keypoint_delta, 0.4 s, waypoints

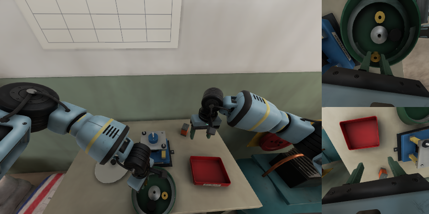R 188 420 327, 1 100 0, -100 1 -5, 70. L -73 549 180, 0 100 0, -46 0 -89, 25. Base. Camera 624, 0 60 80, 100 0 0

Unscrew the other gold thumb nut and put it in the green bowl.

R500500500 L500551498511500523489500478 B500500500
